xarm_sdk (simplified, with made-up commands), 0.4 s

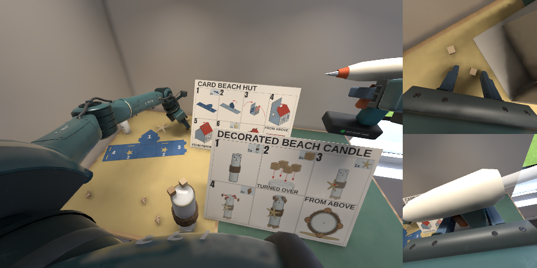R 538 -154 392, 87 24 -43, 26 -96 0, 55. L 641 393 37, 36 -20 -91, -48 -88 0, 48. Base. Camera 104 36 564, 65 32 -69, 44 -90 0
right.set_servo_cartesian([538.2, -154.5, 392.2, 179.9, -64.8, 15.3])
right.set_gripper_position(426)
left.set_servo_cartesian([640.6, 392.7, 37.1, 179.8, -24.6, -28.7])
left.set_gripper_position(368)
base.move(0.0, 0.0, 0.0)

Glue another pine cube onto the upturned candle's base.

right.set_servo_cartesian([537.8, -154.5, 393.1, 180.1, -64.9, 15.1])
right.set_gripper_position(406)
left.set_servo_cartesian([640.9, 383.6, 34.4, 179.8, -24.6, -36.0])
base.move(-0.1, -0.1, 0.0)
